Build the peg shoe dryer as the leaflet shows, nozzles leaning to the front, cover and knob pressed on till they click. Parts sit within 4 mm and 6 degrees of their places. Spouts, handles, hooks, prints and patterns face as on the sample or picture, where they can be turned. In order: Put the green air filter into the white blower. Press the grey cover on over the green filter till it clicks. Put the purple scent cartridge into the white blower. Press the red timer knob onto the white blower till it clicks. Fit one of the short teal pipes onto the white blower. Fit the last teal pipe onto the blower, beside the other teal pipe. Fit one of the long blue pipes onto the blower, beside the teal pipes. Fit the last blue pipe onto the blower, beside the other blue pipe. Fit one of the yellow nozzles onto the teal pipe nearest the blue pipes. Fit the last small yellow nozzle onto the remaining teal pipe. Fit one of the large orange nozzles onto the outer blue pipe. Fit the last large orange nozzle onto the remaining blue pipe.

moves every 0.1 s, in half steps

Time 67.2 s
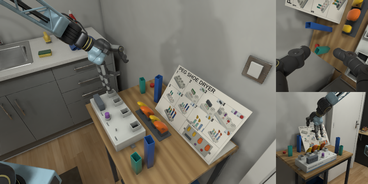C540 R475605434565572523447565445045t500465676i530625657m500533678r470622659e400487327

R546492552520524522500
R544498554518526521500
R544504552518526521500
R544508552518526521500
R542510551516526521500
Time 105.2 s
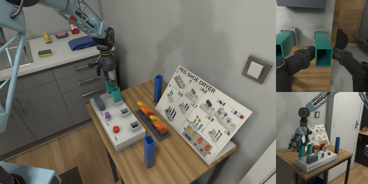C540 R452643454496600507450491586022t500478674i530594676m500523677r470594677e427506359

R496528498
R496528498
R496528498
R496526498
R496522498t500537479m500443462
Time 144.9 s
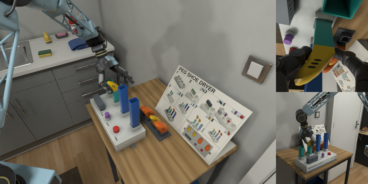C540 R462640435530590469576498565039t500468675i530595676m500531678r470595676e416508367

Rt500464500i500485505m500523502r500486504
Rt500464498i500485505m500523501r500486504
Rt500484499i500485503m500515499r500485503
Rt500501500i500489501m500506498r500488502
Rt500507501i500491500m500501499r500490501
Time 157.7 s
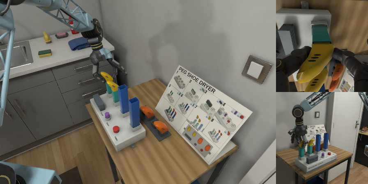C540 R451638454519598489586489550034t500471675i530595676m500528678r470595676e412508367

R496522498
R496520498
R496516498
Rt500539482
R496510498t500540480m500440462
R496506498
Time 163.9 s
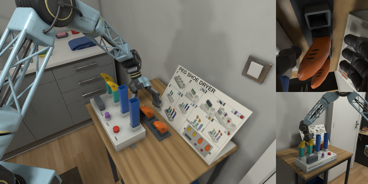C540 R506667422531588464591483537081t500447676i530550678m500551678r470551678e433525379

R514546477e523528514
R509536485e519524513
R507526490e515518509
R503514492e512514507
Re510508503
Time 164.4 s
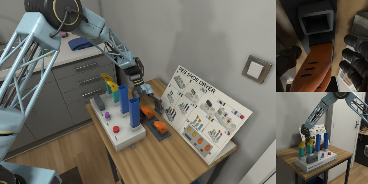C540 R509674418531588464591483537081t500447676i530550678m500551678r470551678e436529381

hold
hold
Rt500513500m500489500
Rt500521500m500484501
Rt500519500m500480499
Rm500481498
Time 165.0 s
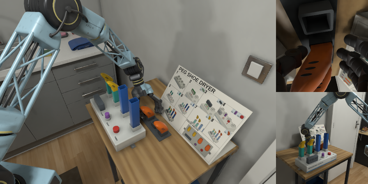C540 R509674419531588464591483538052t500462676i530550678m500537679r470551678e436529381

Rm500481497
Rm500482498
Rt500502500m500482497
Rt500504500m500482496
Rt500506499
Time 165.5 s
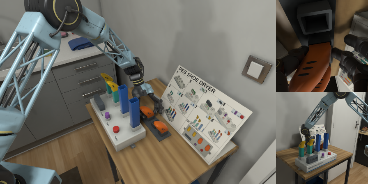C540 R509674419532588464591483538038t500465676i530550678m500526679r470551678e436529381

Rt500509498
Rt500511498
Rt500513497
R498498498t500515496
R498486498
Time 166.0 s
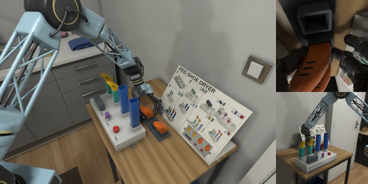C540 R509674419531588464591483538037t500466676i530550678m500526679r470551678e436529381

R498466500
R498438500
R498416500
R498402498502500502500
R498402498502500504500
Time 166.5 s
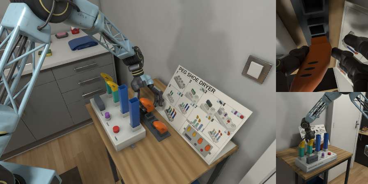C540 R509657419531588465591483538037t500467676i530550678m500527679r470551678e433520373

R498436498
R498478498
R498500500
hold
R498492498500500500500t500507498i500531500m500486495r500531500
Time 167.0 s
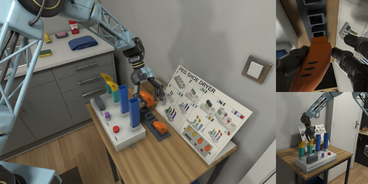C540 R509648419530589465591484537037t500467676i530550678m500527679r470551678e431516370

R498454498500500502500t500523492i500568484m500462483r500568484e510488479
R498412496502500504500t500538483i500556487m500444465r500556487
R489390483504500504500t500543479i500525492m500438458r500525492
R478396470502500504500t500542480i500496503m500439459r500495503
R467406453502500506500i500493504
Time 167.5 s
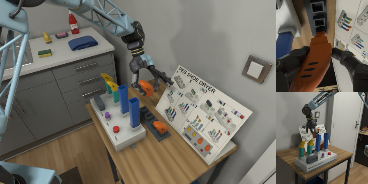C540 R507627416527590467592486538034t500469675i530607670m500526679r470607670e428506358

R461416439502500506500i500492504r500493504
R453426426502500504500i500492504r500494503
R448436424500500504500
R448448424500502506500r500496502
R453460428502502506500i500498501r500496502
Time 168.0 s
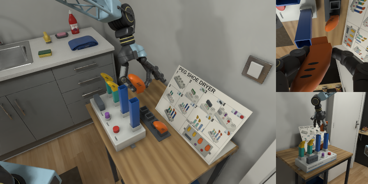C540 R495609398523592469592489538034t500469675i530596675m500526679r470598675e416492336

R462480443
R473496458
R486504479498500502500
R495502492
R496500498
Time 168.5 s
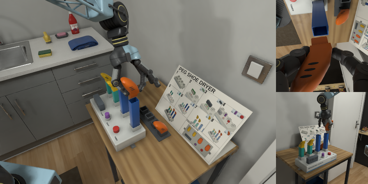C540 R489606388522593469592491538034t500469675i530596676m500526679r470595676e411489327

hold
hold
hold
R498510504496498498500
R497520508492496493500
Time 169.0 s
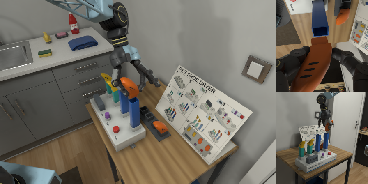C540 R489607389523592467592491539034t500469675i530596676m500526679r470595676e412489328

R497528508492496493500
R496528502
R498522496
R498518498
R498510498
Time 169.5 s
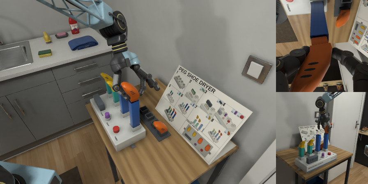C540 R490614390525590465591490540034t500469675i530596676m500526679r470595676e413491333

R500504498
R502502496
R500502498500500498500
R498502498498500494500
R494504500497500490500
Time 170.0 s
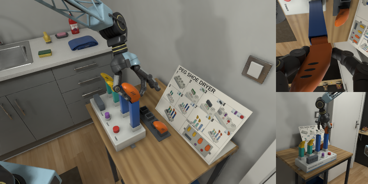C540 R490614390528589465591488540034t500469675i530596676m500526679r470595676e413491334

R492508501495498488500
R490510501495498488500
R490510501495500490500
R492510499497500492500
R496510500
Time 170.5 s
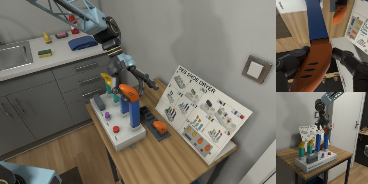C540 R489616390536585461589481541034t500469675i530596676m500527679r470595676e411491336

hold
hold
R496512496
R496518494
R496522494
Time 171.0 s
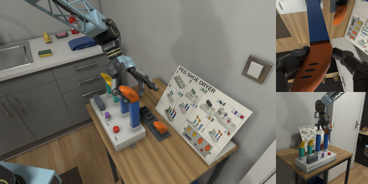C540 R489618390536585461589481541034t500469675i530596676m500527679r470595676e411492337

R496522494
R498520496
R498518498
R498516498t500539482i500499501
hold
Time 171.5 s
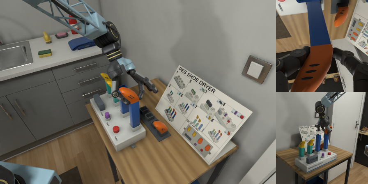C540 R489620390536585461589481542034t500470674i530595676m500527679r470595676e412492338

R498510496500502500500
R498504496
hold
R498504496
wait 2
Rt500521493m500464485
Rt500501500m500499500
Rt500499500m500500501
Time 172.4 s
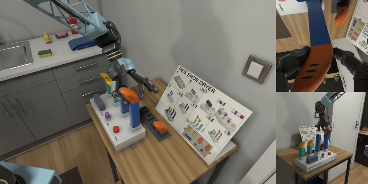C540 R489620390536585461589481541037t500469674i530595677m500529679r470595676e412492338

hold
Rm500498500
Rm500498499
Rm500497499
Rt500480500i500497500m500519500r500497500
Rt500469499i500486504m500521501r500486505
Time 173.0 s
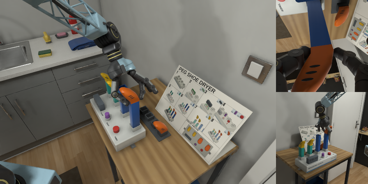C540 R489620390535585461589481541053t500461675i530592677m500537680r470593677e412492338

Ri500482506m500520500r500482506
Rt500492500i500481505m500508498r500481505
Rt500505501i500485503m500499498r500487503
Rt500509502i500490501r500490501
Ri500491500m500497499r500491500
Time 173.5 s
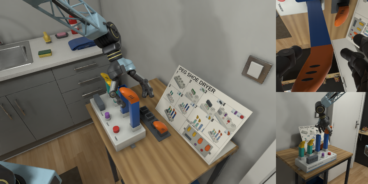C540 R489620390535585461589481541076t500449675i530569683m500548679r470570683e412492338

Ri500492499r500492500
Ri500492499r500492499
Ri500492499r500492499
Ri500491498r500492499
Ri500492498r500492498
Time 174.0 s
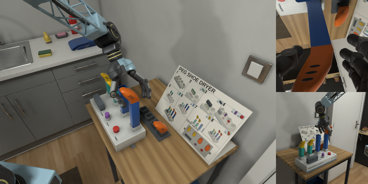C540 R489620390535585461589481541073t500451676i530555681m500547678r470557682e412492338

Ri500492498r500493498
R492490501i500493498r500493498
R483472507r500493498
R469452512r500495498
R457436515
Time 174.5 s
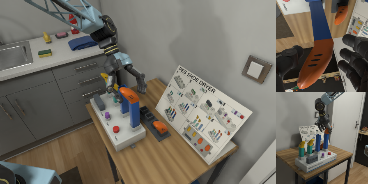C540 R485613392536585461589481541073t500451676i530547679m500547678r470547678e410491336

R452424520
R456416529
R481438539498500500500
R522486550496502500500e532522553
R554536550
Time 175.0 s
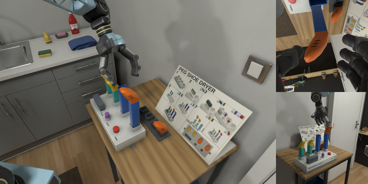C540 R481599402536585460589481541073t500451676i530547678m500547678r470546678e407490334

R567572539496502500500
R566586525496502500500
R557590514498502498500
R551590510500502498500
R556592506500502498500
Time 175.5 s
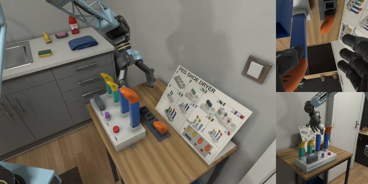C540 R498622408535583457591483539073t500451676i530547678m500547678r470546678e419501353

R558596502498500498500
R552594498498500498500
R547590494e552552548
R543584487500500498500e549548540
R533570482500500498500e540542531
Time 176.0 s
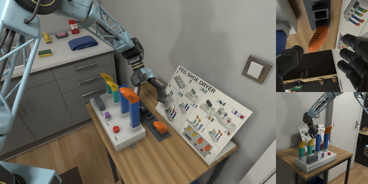C540 R512645407535582454591483538073t500451676i530547678m500547678r470546678e431513367

R521550484500500498500
R511530487
R505514492
R498504496500500500500
hold
hold
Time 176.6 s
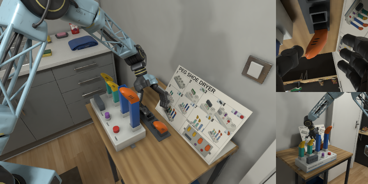C540 R514650405535582454591482538073t500451676i530547678m500547678r470546678e434517370

R505516488
R510534479
R516548471
R519552467
R521558465
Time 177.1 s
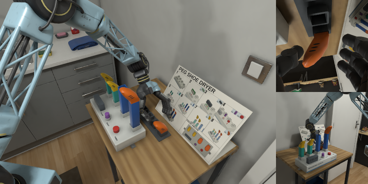C540 R518659400535582454591483538073t500451676i530547678m500547678r470546678e437521372

R521560465
R521552467
R516542471
R512532479502500500500
R507524486
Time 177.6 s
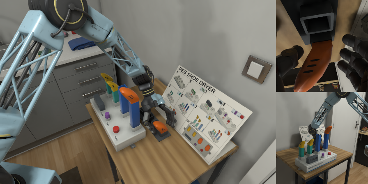C540 R523672393535582454591483538073t500451676i530547678m500547678r470546678e443527375

R503512492
hold
hold
hold
Rt500512500m500490500
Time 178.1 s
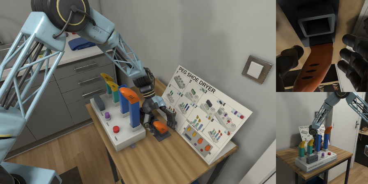C540 R524674392535582454591483538072t500451676i530547678m500546678r470546678e443528375

Rt500516500m500487503
Rt500515500m500481499
Rm500481498
Rm500479496
Rm500480496
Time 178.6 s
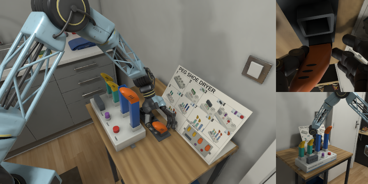C540 R524674392535582454591482538039t500466676i530547678m500527679r470546678e443528375

Rt500503500m500479494
Rt500505499m500478492
Rt500507498
Rt500510497
Rt500513497m500480493
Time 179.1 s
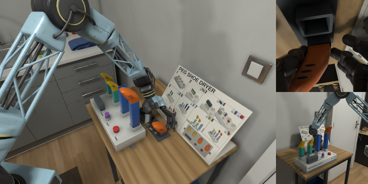C540 R524674392535582454591482538037t500465676i530547678m500525678r470546678e443528375

Rt500515496
R498498498
R498486498
R498466500e507488485
R500442502
